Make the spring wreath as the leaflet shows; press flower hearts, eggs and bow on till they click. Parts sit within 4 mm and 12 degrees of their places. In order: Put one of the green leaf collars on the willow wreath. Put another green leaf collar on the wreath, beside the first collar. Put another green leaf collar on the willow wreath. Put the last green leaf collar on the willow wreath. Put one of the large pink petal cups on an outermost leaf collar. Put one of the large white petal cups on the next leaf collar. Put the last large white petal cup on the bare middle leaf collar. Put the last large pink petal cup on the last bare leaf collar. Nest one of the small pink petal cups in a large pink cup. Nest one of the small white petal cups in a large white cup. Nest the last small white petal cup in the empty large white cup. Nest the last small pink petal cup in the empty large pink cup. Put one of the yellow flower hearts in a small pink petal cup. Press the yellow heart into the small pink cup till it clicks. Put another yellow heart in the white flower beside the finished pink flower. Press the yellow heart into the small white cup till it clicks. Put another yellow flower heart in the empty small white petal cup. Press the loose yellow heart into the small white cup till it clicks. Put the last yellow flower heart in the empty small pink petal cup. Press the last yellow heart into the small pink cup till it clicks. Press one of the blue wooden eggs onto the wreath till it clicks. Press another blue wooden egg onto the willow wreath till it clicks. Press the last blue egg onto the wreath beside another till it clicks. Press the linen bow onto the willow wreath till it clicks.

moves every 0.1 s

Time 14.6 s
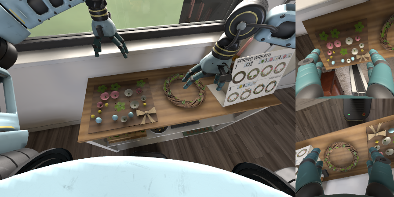C558 R557579316500600500400500507112t519434631i519566631m481566631r481434631e614522265 L460571356500600500600500493112t519566631i519434631m481434631r481566631e413528297 E504558

R500499499 L500499499
E491497
E467488
E433476
E398464
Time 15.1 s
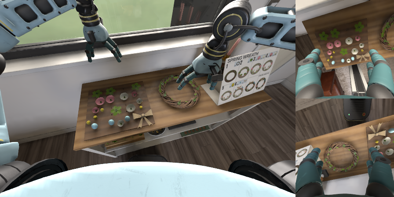C556 R548580321500600500400500497112t519434631i519566631m481566631r481434631e610523276 L448571351500600500600500503112t519566631i519434631m481434631r481566631e407528287 E498555

L500500498 E373455
E361451
E366453
E386460
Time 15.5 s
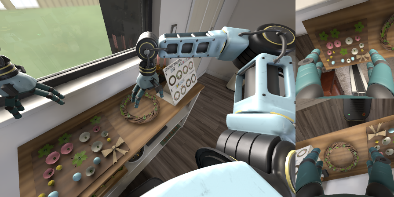C545 R495584329500600500416500446112t519434631i519566631m481566631r481434631e571527322 L394575304500600500584500554112t519566631i519434631m481434631r481566631e391533228 E467545

E420472
hold
hold
hold
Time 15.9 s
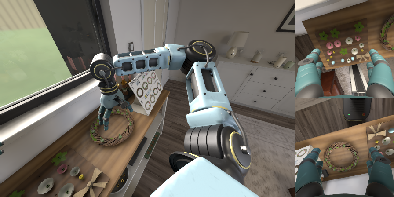C539 R468586323500600500434500425112t519434631i519566631m481566631r481434631e543529337 L377578271500600500566500575112t519566631i519434631m481434631r481566631e395535197 E452539

R501500499
hold
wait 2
B500502503
B500506511
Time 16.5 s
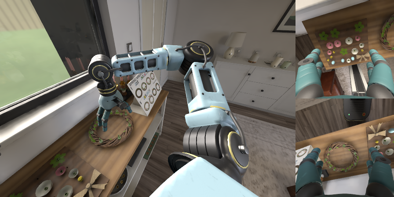C539 R467586322500600500434500425112t519434631i519566631m481566631r481434631e542529337 L377578270500600500566500575112t519566631i519434631m481434631r481566631e395535196 E451539

B500513524
B500521537
B500528549
B499534559
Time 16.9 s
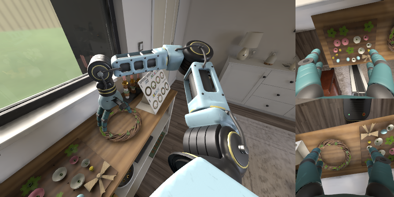C539 R467586322500600499434500425112t519434631i519566631m481566631r481434631e541529336 L377578269500600500566500575112t519566631i519434631m481434631r481566631e395535195 E451539

B499538568
B498542574
B498544579
L501499498 B498546581
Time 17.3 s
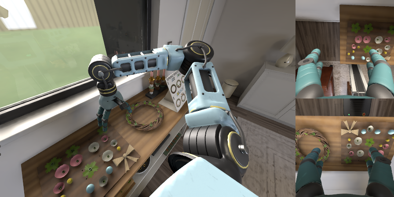C539 R467586322500600500434500425112t519434631i519566631m481566631r481434631e543529336 L377578270500600500566500575112t519566631i519434631m481434631r481566631e396535195 E451539

B498546582
B498545580
B498543576
B499539569
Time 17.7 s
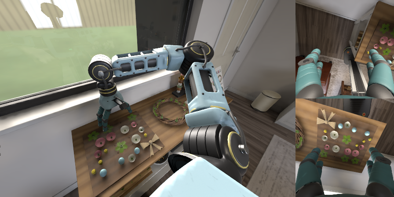C539 R468586322500600500434500425112t519434631i519566631m481566631r481434631e543529337 L377578270500600500566500575112t519566631i519434631m481434631r481566631e396535196 E451539

B499534561
B499528551
B499522539
B500515526
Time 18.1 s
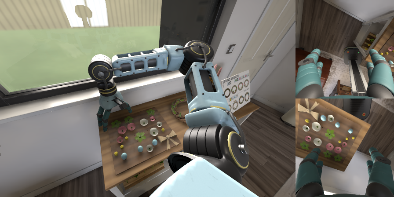C539 R468586323500600500434500425112t519434631i519566631m481566631r481434631e544529338 L377578270500600500566500575112t519566631i519434631m481434631r481566631e396535197 E451539

B500508513
hold
hold
hold
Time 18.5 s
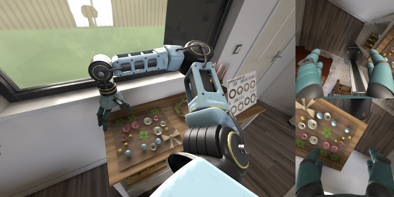C539 R467586322500600500434500425112t519434631i519566631m481566631r481434631e543529337 L377578270500600500566500575112t519566631i519434631m481434631r481566631e396535196 E451539

hold
hold
hold
R501503499e498503500 L501503499e500504502
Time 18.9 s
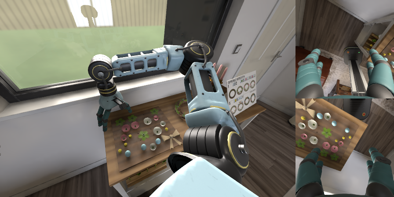C539 R467586322500600500434500425112t519434631i519566631m481566631r481434631e543529337 L377578270500600500566500575112t519566631i519434631m481434631r481566631e396535196 E451539

R501510500e498511500 L501510499e500511502
R501518500e498519500 L501518499e500519502
R501523499e499525500 L501523499e500525502
R500522499e499523500 L501522499e500524502
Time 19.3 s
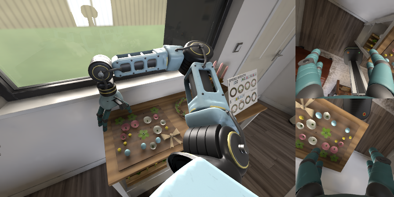C539 R467586322500600500434500425112t519434631i519566631m481566631r481434631e542529337 L377578270500600500566500575112t519566631i519434631m481434631r481566631e395535196 E451539

R501515499e499516500 L501515499
R501507499
L501502499
hold
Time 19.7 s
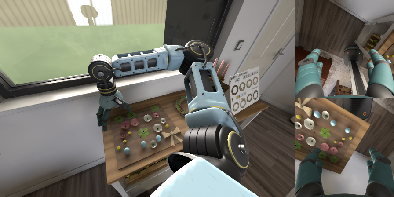C539 R467586322500600500434500425112t519434631i519566631m481566631r481434631e543529337 L377578270500600500566500575112t519566631i519434631m481434631r481566631e396535196 E451539

hold
hold
hold
R503503499499498501500
R507507499496496502500e508516505
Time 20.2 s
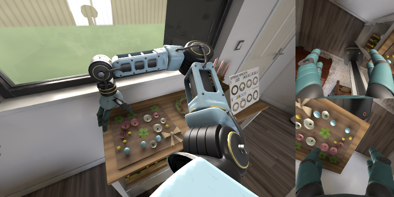C539 R468587322500600499435499424112t519434631i519566631m481566631r481434631e543529337 L377578270500600500566500575112t519566631i519434631m481434631r481566631e396535196 E451539

R513513500493493504500e518531509
R522519504491491506500e530545509
R532524510491490507500e543552505
R544527518493491507500e555555497
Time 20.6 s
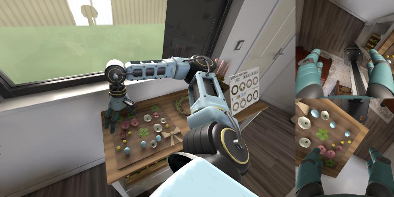C539 R474592324494599490443488419112t519434631i519566631m481566631r481434631e551541339 L377578270500600500566500575112t519566631i519434631m481434631r481566631e396535196 E451539

R556528524496493506500e564548486
R566527529501496503500e568536476
R573524530506498499500e566522467
R573518528509499494500e558508464 Le501501502
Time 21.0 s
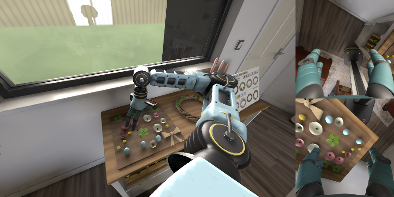C539 R494601333490599490447486416112t519434631i519566631m481566631r481434631e572554333 L377577270500600500566500575112t519566631i519434631m481434631r481566631e395535196 E451539

R567512523510499492500e546498466
R555506517509499491500e533492472
R537502511507499492500e518491482
R520500505504499495500
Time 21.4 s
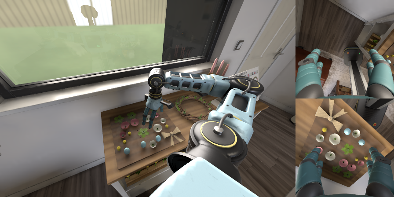C539 R510604339498600499448498415112t519434631i519566631m481566631r481434631e585553323 L377578270500600500566500575112t519566631i519434631m481434631r481566631e395535197 E451539

hold
hold
hold
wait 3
R500499498
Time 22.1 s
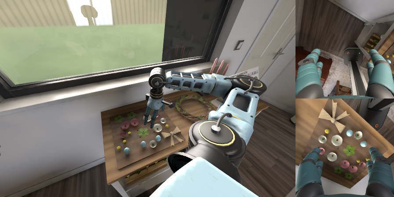C539 R512604339500600500448500414112t519434631i519566631m481566631r481434631e586552322 L377578270500600500566500575112t519566631i519434631m481434631r481566631e395535196 E451539

R500499497
hold
hold
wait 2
E490503
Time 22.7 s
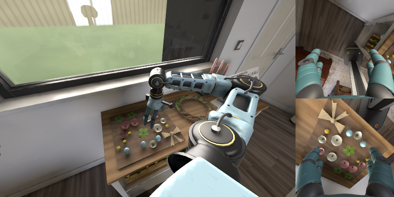C539 R512603339500600500448500414112t519434631i519566631m481566631r481434631e586552322 L377578270500600500566500575112t519566631i519434631m481434631r481566631e395535196 E451539

E467511
E441520
E428525
E438522
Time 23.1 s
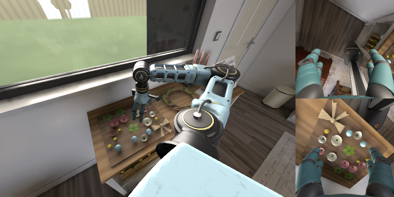C543 R491602339500600500464500407112t519434631i519566631m481566631r481434631e568551336 L371576247500600500551500586112t519566631i519434631m481434631r481566631e402534178 E441542

hold
hold
hold
hold
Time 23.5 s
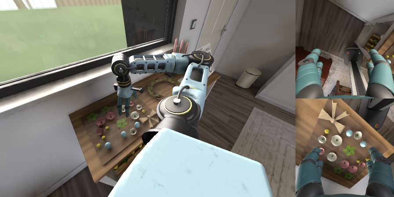C545 R477601337500600500477500403112t519434631i519566631m481566631r481434631e553550344 L370575230500600500539500592112t519566631i519434631m481434631r481566631e410533166 E433545

hold
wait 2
R491499500501501500500t500512500i500488500m500488500r500512500
R479499501501503500500
R461500503500505500500t500511500i500489500m500489500r500511500
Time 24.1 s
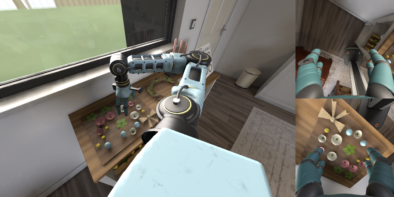C545 R474601338500600500476500403098t519443632i519558632m481558632r481442632e550551346 L370575230500600500539500592112t519566631i519434631m481434631r481566631e410533166 E433545

R447501505500507500500t500510499i500490499m500490499r500510499
R436503506500509500500t500511500i500489500m500489500r500511500
R432505506501510500500t500511500i500489500m500489500r500511500
R431509505501510501500t500512500i500489500m500489500r500511500
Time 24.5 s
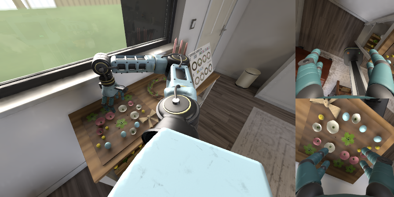C545 R456602340501600499468500405074t519456631i519546631m481546631r481454631e531556351 L370575230500600500539500592112t519566631i519434631m481434631r481566631e410532166 E433545

R433513505501510501500t500511500i500489500m500489500r500511500
R436522505501510501500t500505500i500490500m500490500r500510500e439512496
R439531505501510501500t500504500i500496500m500496500r500504500
R442538505501509502500t500501500
